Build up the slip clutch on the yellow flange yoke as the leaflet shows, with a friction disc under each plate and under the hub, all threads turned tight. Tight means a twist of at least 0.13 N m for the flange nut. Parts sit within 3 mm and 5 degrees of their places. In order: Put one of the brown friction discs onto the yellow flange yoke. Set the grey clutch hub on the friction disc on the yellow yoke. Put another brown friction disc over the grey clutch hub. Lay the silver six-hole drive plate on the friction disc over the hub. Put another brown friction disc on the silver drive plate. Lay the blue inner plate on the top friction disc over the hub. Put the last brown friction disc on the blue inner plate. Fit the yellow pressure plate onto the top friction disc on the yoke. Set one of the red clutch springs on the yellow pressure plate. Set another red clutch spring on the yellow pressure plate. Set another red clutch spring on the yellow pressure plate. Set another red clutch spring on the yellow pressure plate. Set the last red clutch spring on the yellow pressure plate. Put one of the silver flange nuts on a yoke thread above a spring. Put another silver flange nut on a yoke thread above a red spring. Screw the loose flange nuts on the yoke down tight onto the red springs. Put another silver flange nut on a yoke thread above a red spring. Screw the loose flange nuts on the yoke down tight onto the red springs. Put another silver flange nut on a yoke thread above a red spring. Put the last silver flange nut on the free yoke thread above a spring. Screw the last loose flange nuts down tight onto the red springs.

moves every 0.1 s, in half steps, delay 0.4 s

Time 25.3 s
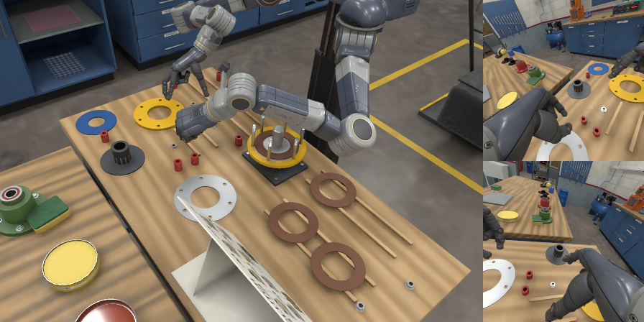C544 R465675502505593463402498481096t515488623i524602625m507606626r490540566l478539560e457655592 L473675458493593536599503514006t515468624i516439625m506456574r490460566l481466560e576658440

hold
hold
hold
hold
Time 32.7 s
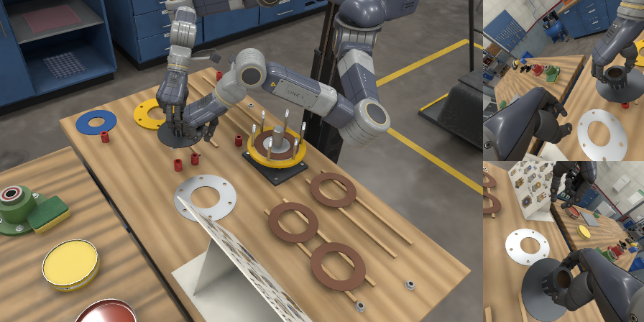C544 R465681481499600500480499402045t515517625i524577626m507576626r490542556l478542551e455646584 L481664441500600500600500508006t515468624i516439625m506456574r490460566l481466560e579644435

R599458508500466500500e506484466
R599456508500468500500e509484459
R597456508500468498500e511480457
R597460508500468498500e515480453
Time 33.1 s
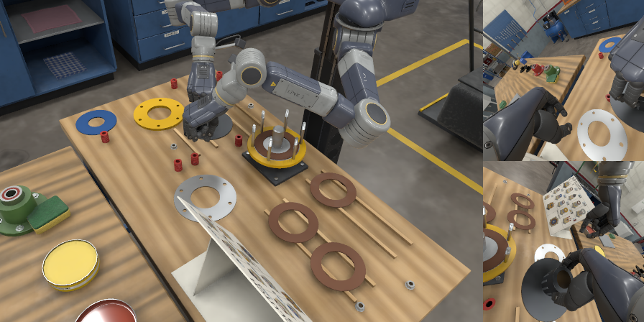C544 R486673482499600500505500400045t515517625i524577626m507576626r490543556l478542551e456642580 L482664441500600500600500508006t515468624i516439625m506456574r490460566l481466560e579644435

R601470506500468500500e521486447
R600478502500466500500e526490442
R596492498500468500500e527498448
R584502497500472500500e529504452
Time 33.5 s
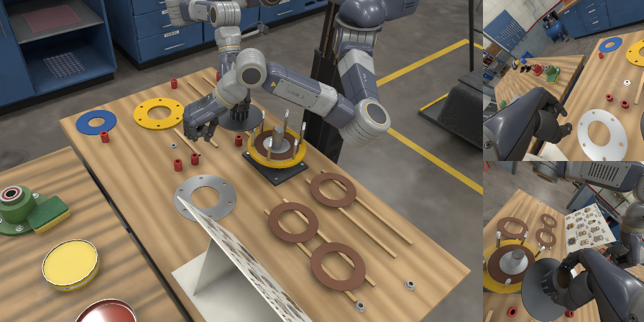C544 R508666483500600500530500405045t516517625i524577626m507576626r490543556l478542551e457639571 L482664441500600500600500508006t515468624i516439625m506456574r490460566l481466560e579644435

R560508498500480498500e522504467
R536510500500488498500e511506483
R516510503e506510494
R504510504e502512500
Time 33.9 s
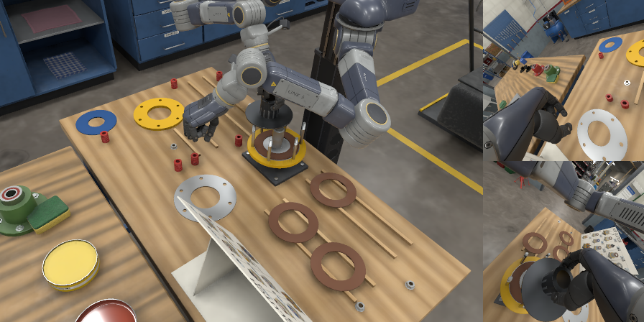C544 R529664482499600500553500415045t516517625i524577626m507576626r490543556l478542551e463637559 L482664441500600500600500508006t515468624i516439625m506456574r490460566l481466560e579644435

R500504504e498502502
hold
hold
R502490504
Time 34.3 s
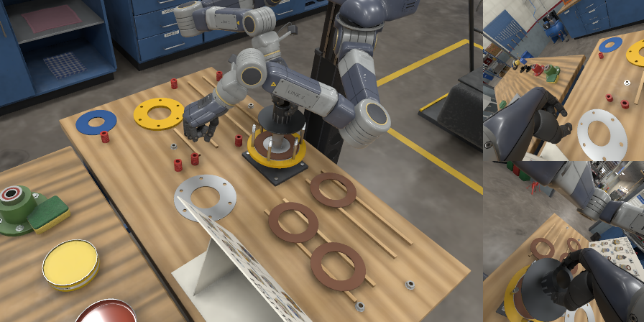C544 R537668482500600500559500420045t516517625i524577625m507576626r490543556l478542551e467638554 L482664441500600500600500508006t515468624i516439625m506456574r490460566l481466560e579644435

hold
hold
R498498504
R496504504498500502500
